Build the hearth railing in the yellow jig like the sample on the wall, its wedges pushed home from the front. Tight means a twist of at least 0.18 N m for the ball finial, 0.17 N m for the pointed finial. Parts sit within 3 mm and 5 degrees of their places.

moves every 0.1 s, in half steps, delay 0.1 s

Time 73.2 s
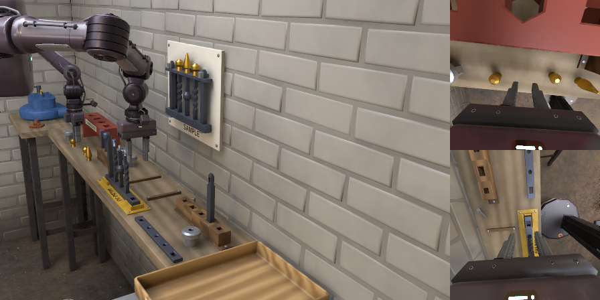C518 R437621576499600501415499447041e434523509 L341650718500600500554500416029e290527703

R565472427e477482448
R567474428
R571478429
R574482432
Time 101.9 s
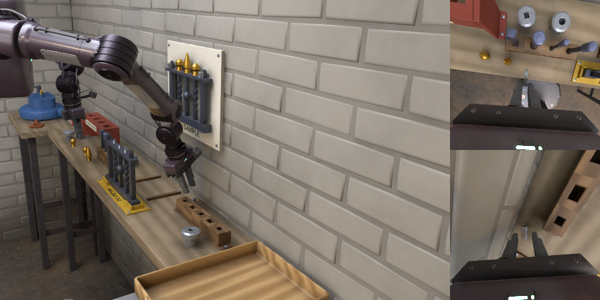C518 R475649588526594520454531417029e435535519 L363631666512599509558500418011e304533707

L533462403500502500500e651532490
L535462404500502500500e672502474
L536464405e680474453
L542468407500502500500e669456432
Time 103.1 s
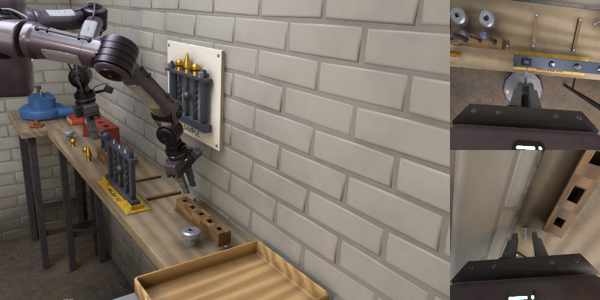C518 R475649588526594521454531417029e435535519 L390617619512599508554500416011e378518680

hold
hold
hold
L496500501
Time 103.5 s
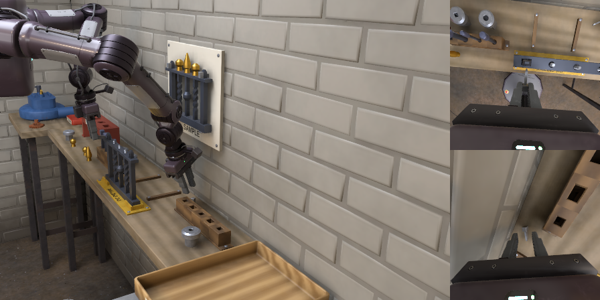C518 R475649588526594521454531417029e435535519 L390617619512599508554500416011e377519680

L495500503
hold
hold
hold
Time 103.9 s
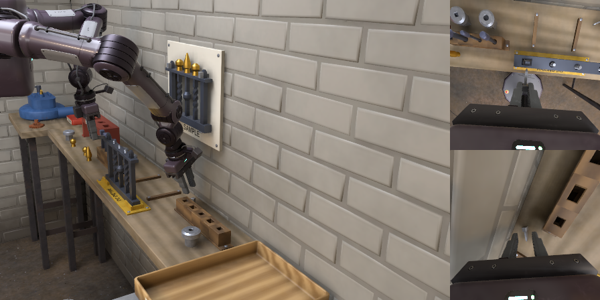C518 R475649588526594521454531417029e435535519 L390617620512599508554500416011e377519681

L501500503e497492501
L506502506e499484497
L508504507e498484499
L506504506e498486499
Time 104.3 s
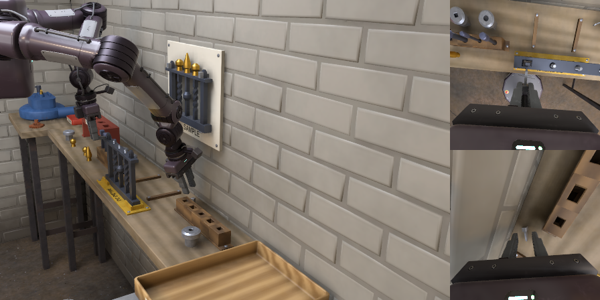C518 R475649588526594520454531417029e435535519 L391617620512599508554500416011e377517680

L506502506
L507498504
L506500506
L506500506
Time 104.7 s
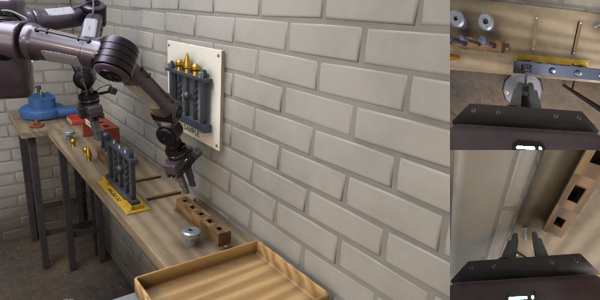C518 R475649588526594521454531417029e435535519 L393618621512599507554500416011e377515680

hold
L499498502
hold
hold
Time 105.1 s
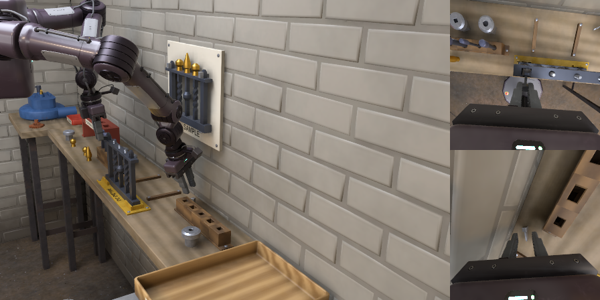C518 R475649588526594521454531417029e435535519 L394618622512599507554500416011e376515681

L503500503
L508500507
L510500508
L508500507500500500514
hold
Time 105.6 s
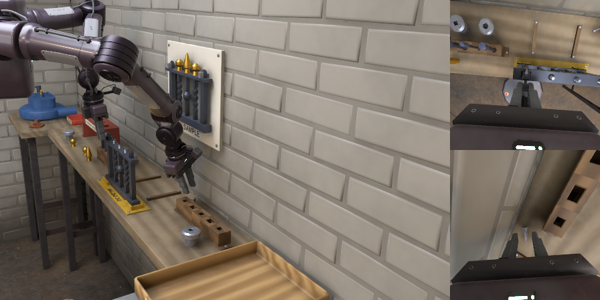C518 R475649588526594521454531417029e435535519 L396618623512599508554500416011e376515682

L499498502
hold
hold
hold
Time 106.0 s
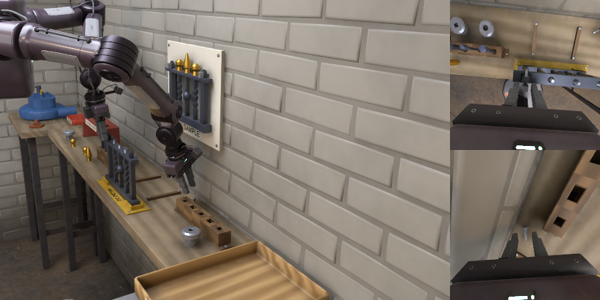C518 R475649588526594521454531417029e435535519 L397618624512599508554500416025e375515682

L496500499
L489500494496500505500
L480500489492502512500
L479500489490502516500
L480500489491500514500
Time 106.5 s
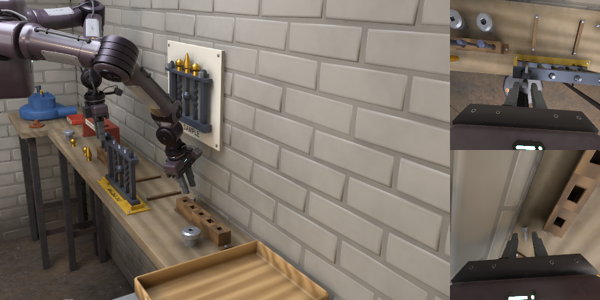C518 R475649588526594521454531417029e435535519 L395619622506600504553500415025e375516683

L487500494495500509500
hold
hold
L497498501500500500482
hold
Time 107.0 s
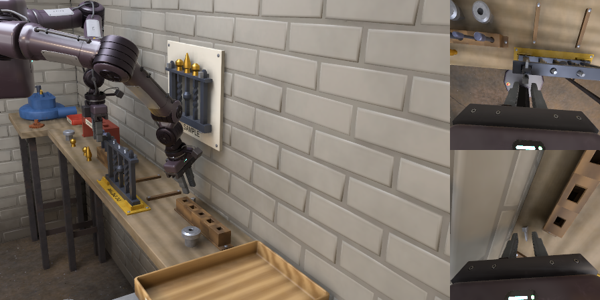C518 R475649588526594521454531417029e435535519 L393619621500600500553500415025e374517684

hold
hold
hold
hold
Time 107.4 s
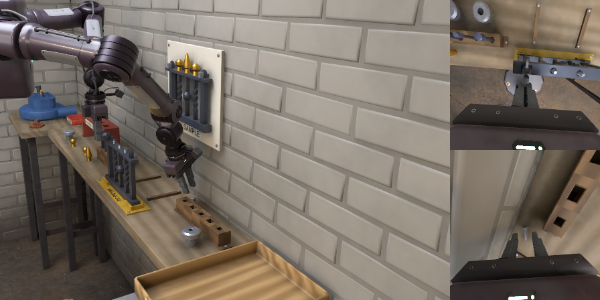C518 R475649588526594521454531417029e435535519 L393619621500600500553500415004e374517684

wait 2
L501500503
L505500504
L507500504
L506498506
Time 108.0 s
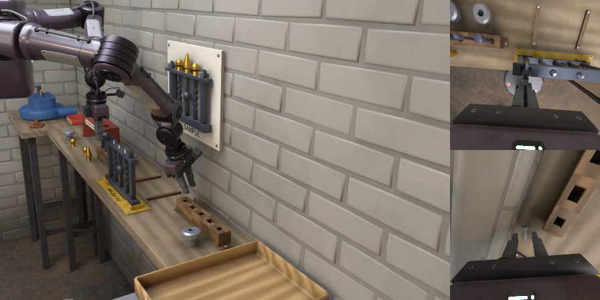C518 R475649588526594521454531417029e435535519 L394619622500600500553500415004e374517684

L504498506
L505500504
L503500503
hold
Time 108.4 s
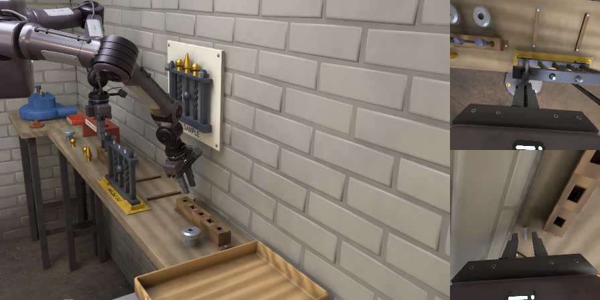C518 R475649588526594521454531417029e435535519 L395619623500600500553500415004e373516685

hold
hold
L498498499500500500522
hold
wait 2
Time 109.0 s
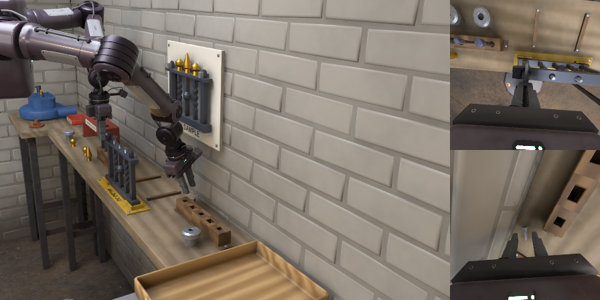C518 R475649588526594521454531417029e435535519 L396619623500600500553500415015e373516685

hold
hold
R497504501500500500495 L492500499500496500520
R501516504 L482500496500490500500
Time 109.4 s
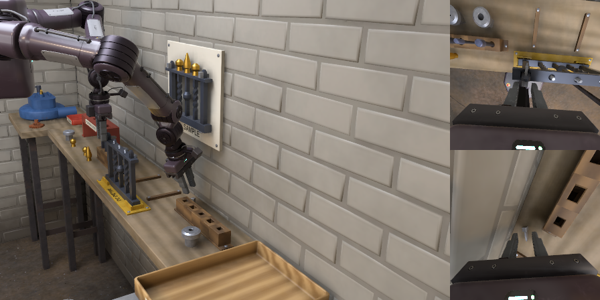C518 R475649588526594521454531417029e435535519 L396619623500600500553500415032e373516685

R506530508 L468502495501478498500
R509540510 L453508501501462498500
R509540510 L444514517500452500500e479514525
R506528506 L442520540500448500500e461514540
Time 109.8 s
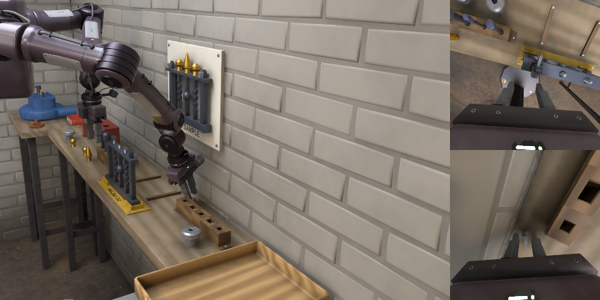C518 R477657590526594520454531417024e435540523 L388620623500600501571500429046e372519686

R503514505 L453518545500454500500
L468514538500468500500
R498498499 L482508521500482500500
hold
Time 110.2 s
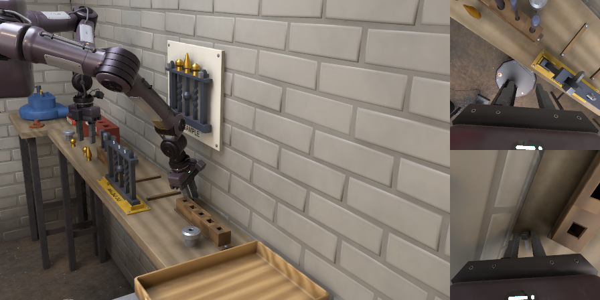C518 R478660591526594520454531417024e434543526 L379624632500600500588500453046e364522694

hold
L501498498
hold
hold
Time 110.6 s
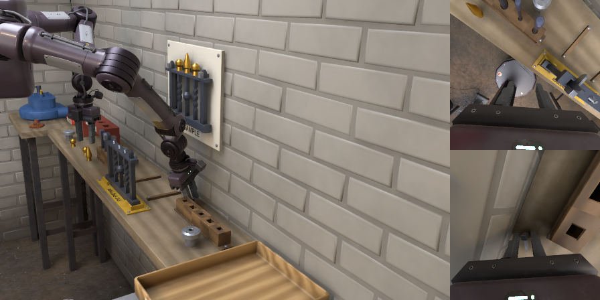C518 R478660591526594521454531417024e434543526 L379624632500600500589500454046e362522695

R497498501
hold
hold
R498498499
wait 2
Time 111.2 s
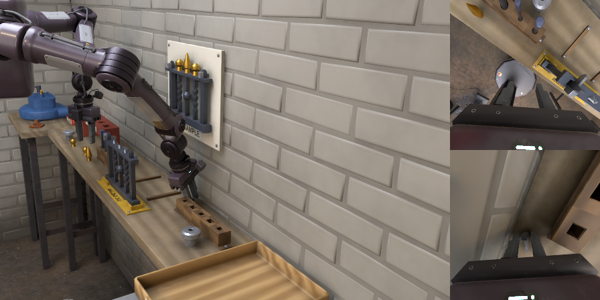C518 R478660591526594521454531417024e434543526 L379624632500600500589500454046e362522695

R498498499500500500476
hold
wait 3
R496498499
hold
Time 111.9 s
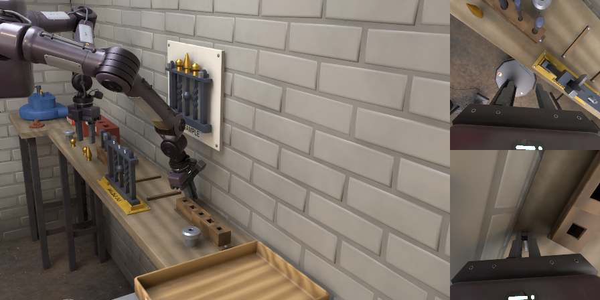C518 R478660591526594521454531417011e434543526 L379624632500600500589500454046e362522695

hold
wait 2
R495486496 L492504510500492500500
R490470492500502500500 L483508524500482500500
R475448487501508503500 L469516547500468500500
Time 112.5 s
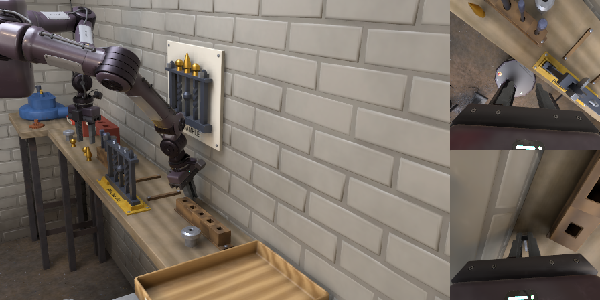C518 R478658590526594520454531417011e435542525 L378625633500600500591500458046e361522696

R459432478502516507500 L459524566500454500500
R443426468504534514500e496460448 L453530577500446500500
R431430462506552521500e493468447 L448532584500442500500e369526544
R425434460506558521500e488476447 L449532588501440498500e349534533
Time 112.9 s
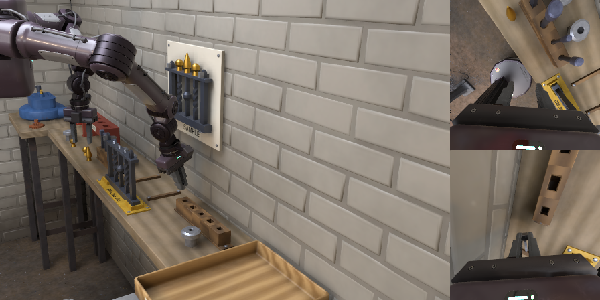C518 R468643585523596518436529428011e434534514 L369630648500600500600500493046e344525705

R425434460504560520500 L448532590501438498500e355520516
R426434458503560522500 L448532590502438501500
R426436456501560522500 L450532586502438501500
R426434458500562519500e484476465 L450532585500438500500
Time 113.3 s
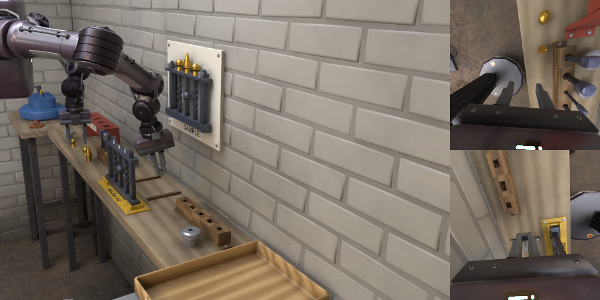C518 R452629575515598512408518465011e431529501 L358638668500600500592500540046e312530709

R424436457498562518500 L452530587500438500500
R424436457496562518500 L452526591500438500500
R425440460496562518500e484472478 L454524592500440500500
R431448472494562517500e495458496 L458518593502438501500
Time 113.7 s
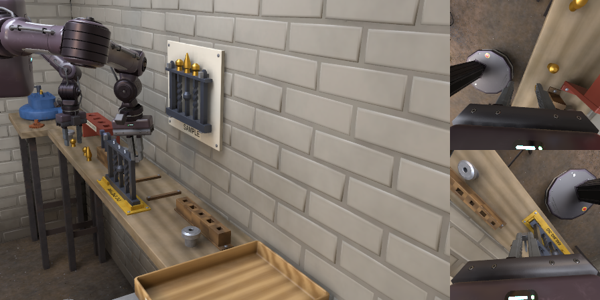C518 R435614566506600506401506511011e427525493 L347645688500600500563501578046e292528704

R437464485492564516500e506450515 L462514595502438501500e472498490
R449484500491566514500e515450537 L465510598500438500500e483496494
R461502516489564513500e524464553 L469506599501440498500
R470522532488562511500e533492566 L469504597502442501500
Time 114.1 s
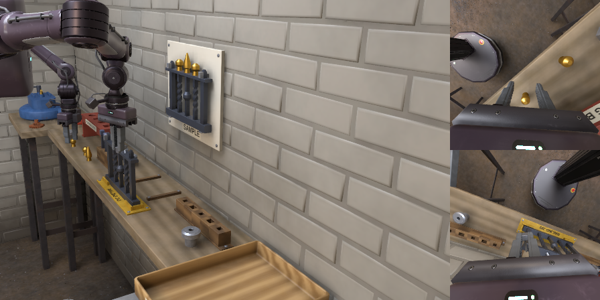C518 R423608564497600499418498557011e427515494 L338648710499600499519501598046e285527701

R480532542489558509500e533514570 L474500590502444501500
R488532536491542508500e525520557 L482498572500454500500
R494522523497526503500e513514536 L484496554500466500500
R495510509500512500500 L486496535502476501500
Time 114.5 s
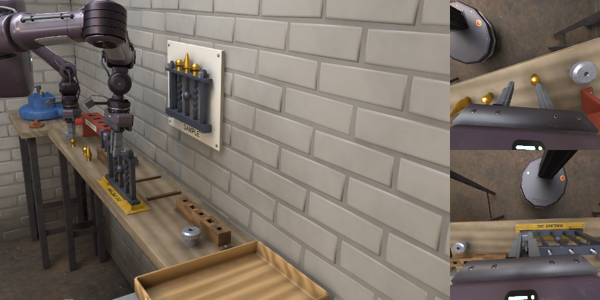C518 R419615573489599494444499583011e433516509 L333649729500600499481501598046e285527701

L490496522502484501500
R499500496500500500500 L495498509
R501498498 L497498501
hold
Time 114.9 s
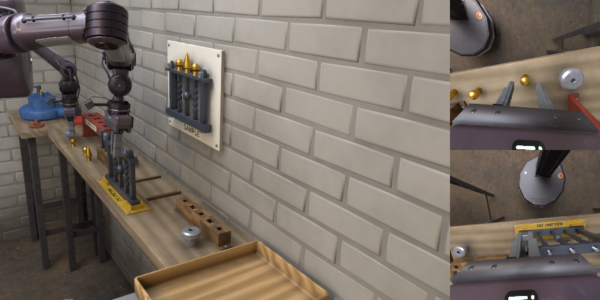C518 R419616573489599494447500585011e434516511 L331648733499600499471500596046e286527702

hold
hold
hold
R500500494 L499498496
R500500494 L500496494
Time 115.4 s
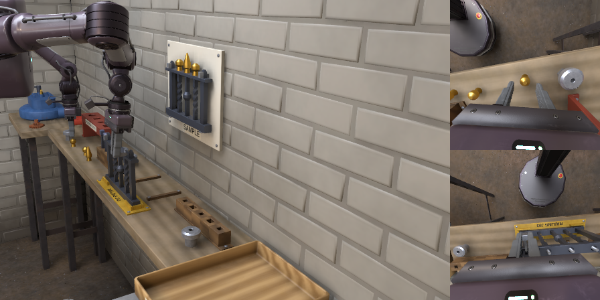C518 R419615574489599494447500585011e434516511 L331648733499600500471500596046e286527702

R499500496
hold
hold
R503502499
R506506502
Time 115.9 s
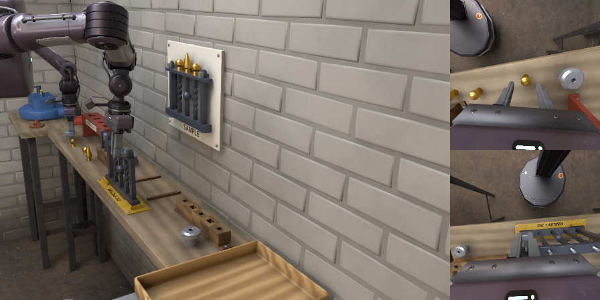C518 R419616573489599494447500585011e434516510 L331648733499600500471500596046e286527702

R509506503
R509504503
R508502503
R508502503
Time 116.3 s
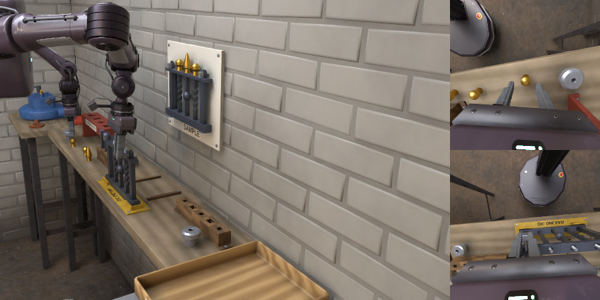C518 R421617574489599494447500585011e434517512 L331648733499600500471500596046e286527702

R509500503 L499498497
R508500503
R504500499
hold
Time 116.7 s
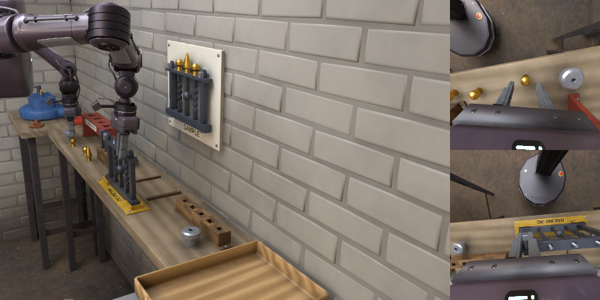C518 R423617576489599494447500585011e434517513 L331648733499600500471500596046e286527702

L499498497
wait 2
R504498499
R509500503
R513500506
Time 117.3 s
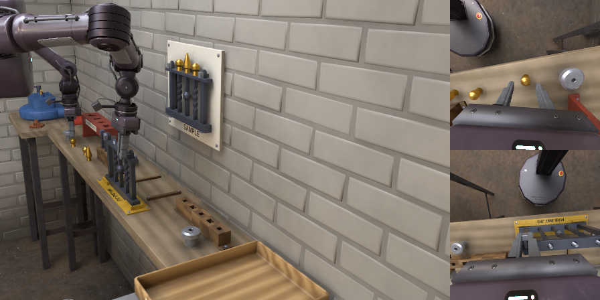C518 R424617576489599494447500585011e434517513 L331648733499600500471500596046e286527702

R511500506500498500514
hold
hold
hold
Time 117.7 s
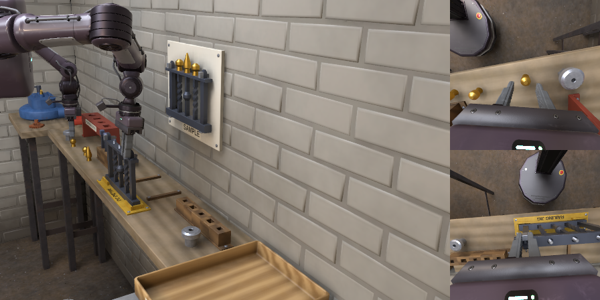C518 R426618577489599494446500584011e435517515 L331648733499600500471500596046e286527702

hold
hold
R499500497
R492502493504500493500
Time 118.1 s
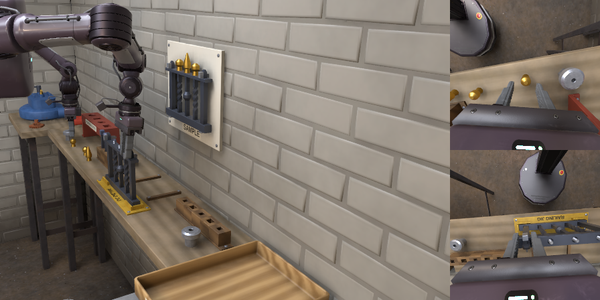C518 R426617577489599494446500584025e435517515 L331648733499600500471500596046e286527702

R484506486508502488500
R478506484509502486500
R479504487509500486500
R488502492505500491500
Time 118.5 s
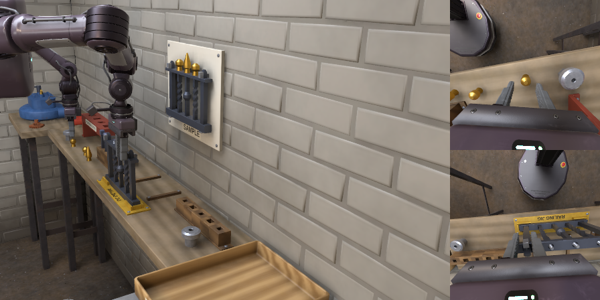C518 R423619575498600499447500585025e434518510 L331648733499600500471500596046e286527702

hold
R501500498
R501500498500500500481
hold
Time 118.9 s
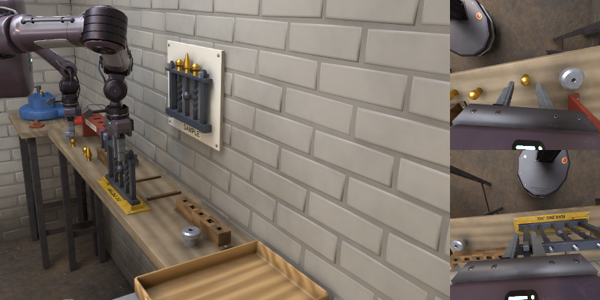C518 R422619575500600500447500585025e433519508 L331648733499600500471500596046e286527702

hold
hold
hold
hold
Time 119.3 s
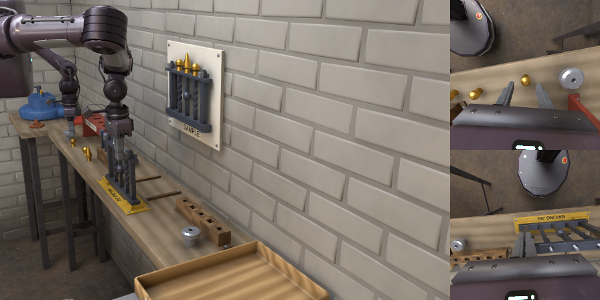C518 R422619575500600500447500585002e433519508 L331648733499600500471500596046e286527702

hold
R501500498
R503500499
R504498501
R506498502
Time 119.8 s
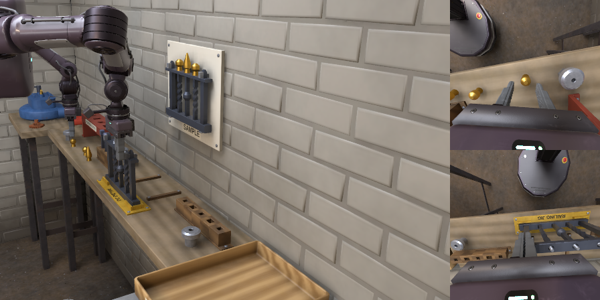C518 R423619575500600500447500585002e433519508 L331648733499600500471500596046e286527702

R508498503
R508500503
R508500503
hold
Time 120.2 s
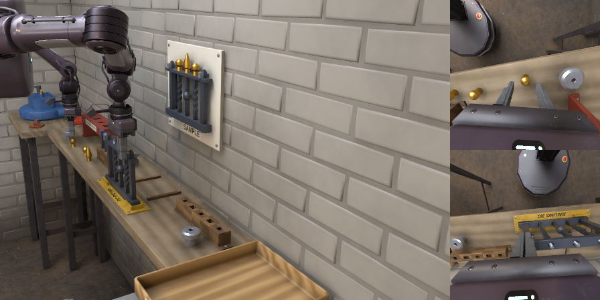C518 R424619576500600500447500585002e434519509 L331648733499600500471500596046e286527702

R501498498
hold
hold
R499500497500500500524
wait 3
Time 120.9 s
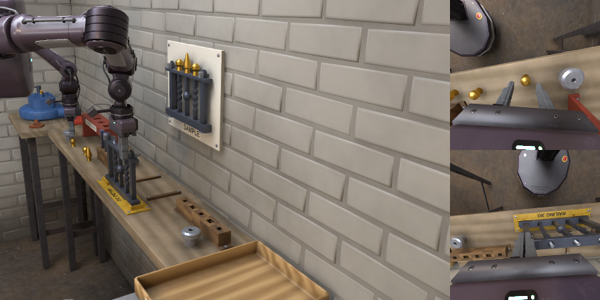C518 R425619576500600500447500585002e434519510 L331648733499600500471500596046e286527702

hold
hold
R498498493500496500500 L498504499
R493496483500490500500e497490490 L498516499
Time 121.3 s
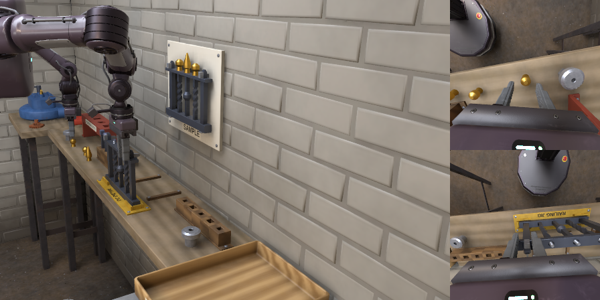C518 R425619576500600500447500585026e434519510 L331648733499600500471500596046e286527702

R493494464502480501500e488488466 L498530499
R496490442500466500500e479490444 L498540499
R512488426500454500500e469492430 L499538497
R536484424500448500500e462488426 L499528497
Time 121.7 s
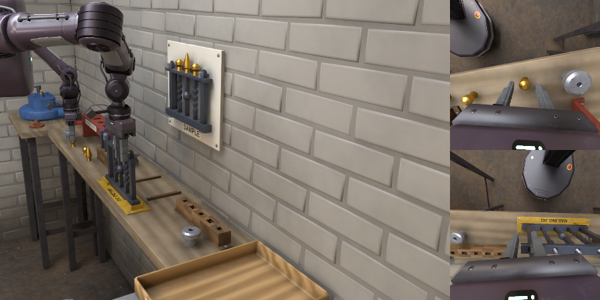C518 R424618569500600501434500575026e431517502 L331655733499600499471500596046e292528704

R554482428500446500500e463488441 L499516497
R564482435500448500500
R570482441500448500500
R571484440500448500500
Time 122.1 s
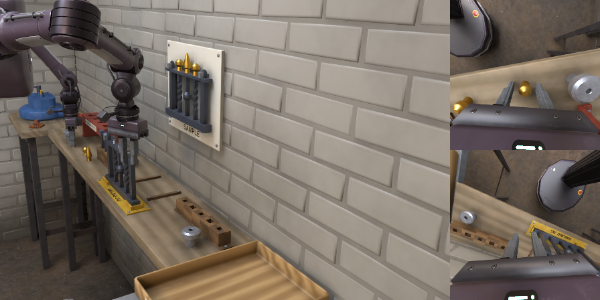C518 R436614554500600501410499543026e422515487 L331659733499600500471500596046e296529705

R568484443500452500500 L501498498
R562484447499456497500
R548486457499464497500
R529492470500476500500e498490499
